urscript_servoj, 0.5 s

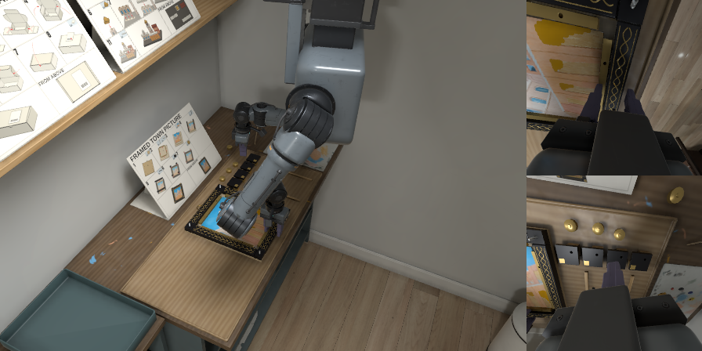R joints -18 -4 15 107 -16 -88 0, 311 -306 103, 0 0 -100, 0 -100 0, 0. L joints 33 21 -106 98 -54 -57 49, 131 51 39, 0 0 -100, -96 30 0, 42. Torso joints 644. Base. Camera 29 1192 1370, 9 -73 -68, -99 -15 2
servoj([-0.3206, -0.0781, 0.2669, 1.8646, -0.2746, -1.5316, -0.0048]) # right
rq_move(255) # right
servoj([0.5739, 0.3586, -1.8540, 1.7145, -0.9416, -0.9987, 0.8526]) # left
rq_move(141) # left
set_torso([0.644])
set_base([0.000, 0.000, 0.0000])

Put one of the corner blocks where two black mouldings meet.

servoj([-0.3120, -0.0809, 0.2948, 1.8587, -0.3970, -1.5316, -0.1716]) # right
servoj([0.5624, 0.3731, -1.7985, 1.7769, -1.0591, -1.0304, 0.9327]) # left
set_base([0.000, 0.000, -0.0001])
